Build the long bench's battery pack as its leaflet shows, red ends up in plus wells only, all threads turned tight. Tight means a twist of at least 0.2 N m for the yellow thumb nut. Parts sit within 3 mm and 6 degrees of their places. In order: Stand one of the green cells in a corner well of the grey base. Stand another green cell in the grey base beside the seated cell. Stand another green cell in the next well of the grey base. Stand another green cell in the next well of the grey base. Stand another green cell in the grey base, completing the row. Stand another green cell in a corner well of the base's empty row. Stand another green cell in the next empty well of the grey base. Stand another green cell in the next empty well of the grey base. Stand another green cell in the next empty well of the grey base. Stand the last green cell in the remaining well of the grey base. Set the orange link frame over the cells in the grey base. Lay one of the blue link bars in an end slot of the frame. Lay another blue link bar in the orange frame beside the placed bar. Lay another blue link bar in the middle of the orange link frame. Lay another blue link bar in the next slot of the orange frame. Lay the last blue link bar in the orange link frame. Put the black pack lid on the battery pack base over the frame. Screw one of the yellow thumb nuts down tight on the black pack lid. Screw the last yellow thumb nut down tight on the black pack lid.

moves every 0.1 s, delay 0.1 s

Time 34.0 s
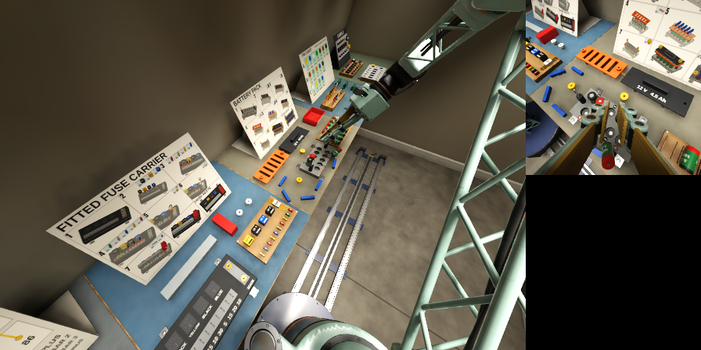C554 R575635399441580489501515599017e594492323

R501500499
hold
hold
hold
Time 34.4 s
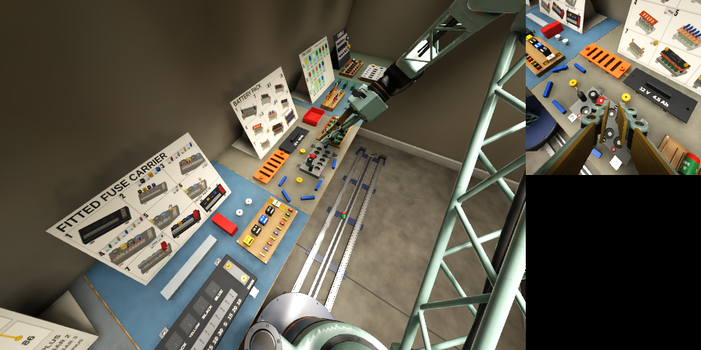C554 R575635399441580488500515599017e594492323

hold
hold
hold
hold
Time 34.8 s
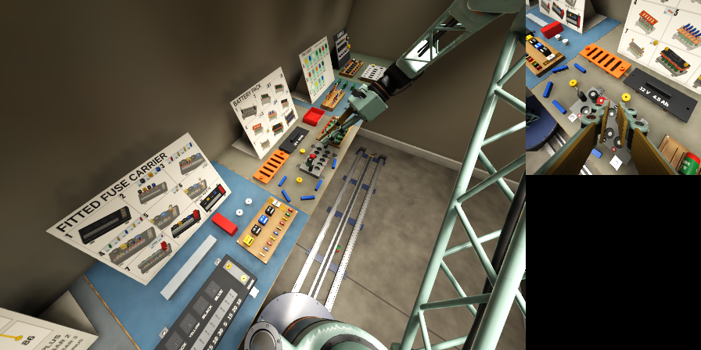C554 R575635399441580488500515599017e594492323

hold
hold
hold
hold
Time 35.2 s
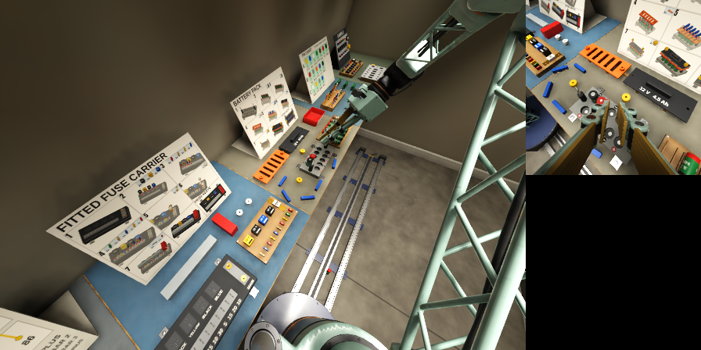C554 R575635399441580488500515599017e594492323

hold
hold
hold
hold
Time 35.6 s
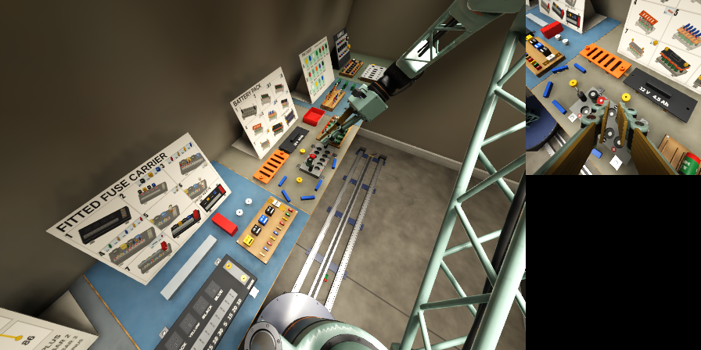C554 R575635399441580488500515599017e594492323

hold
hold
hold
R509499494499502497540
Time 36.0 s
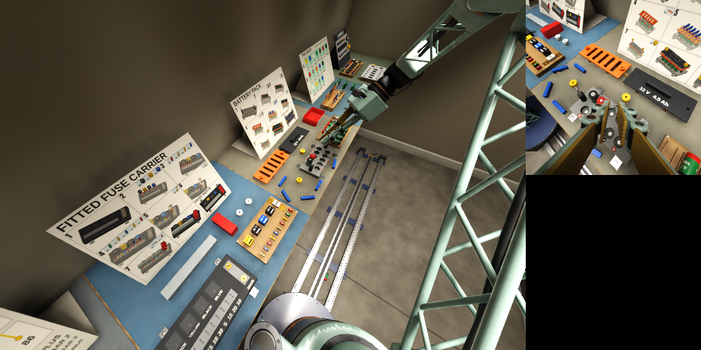C554 R575635399441580488500515599017e594492323

R518499487499505493540
R527498480498507490540
R532498476497509487534
R539498471496510485500
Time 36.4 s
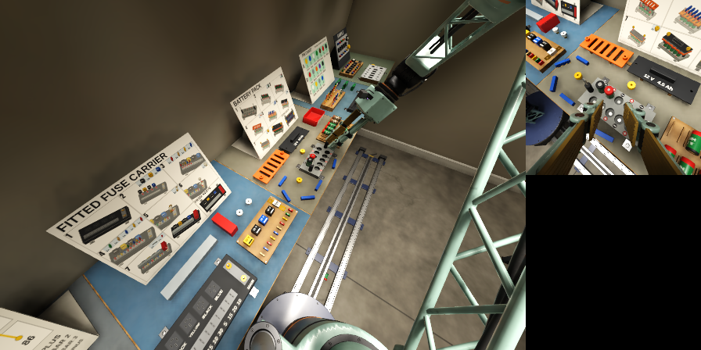C554 R585635391450586492513517598058e595484315

R545499467496511483500
R548502466497511483500
R548505464498510484500
R549508464498509485500
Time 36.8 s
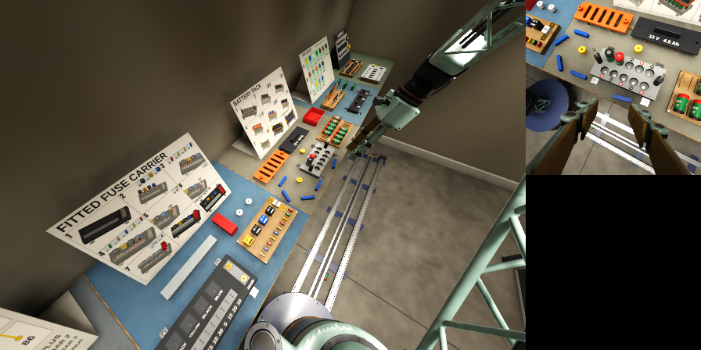C554 R606636376469595496533515593064e597474302

R549510465499509486500
R548512465499508486500
R547512465499508486500
R544512467499507487500
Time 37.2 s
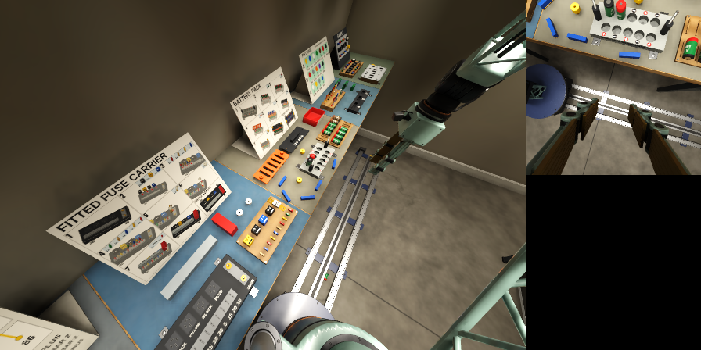C554 R627641361485599499548508588064e601469293

R541511469500506489500
R535509474500506490500
R528507480499505491500
R515504489
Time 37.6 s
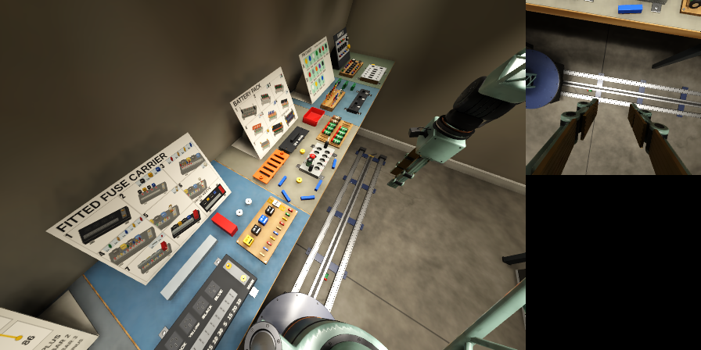C554 R642645349497600502556500583064e605467287

hold
R500499500
hold
hold
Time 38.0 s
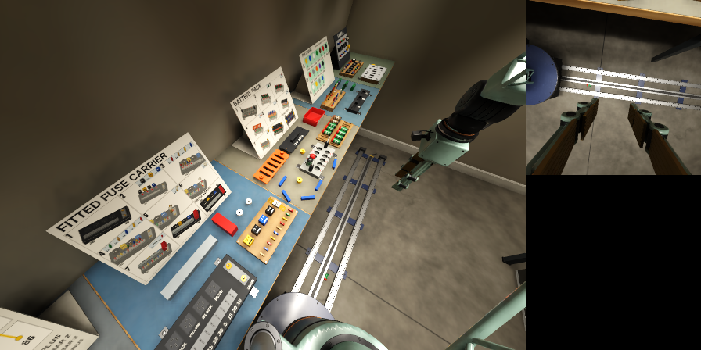C554 R643645348499600501556500583064e605467287

R500501500
R501502500
R501503501
R501505501
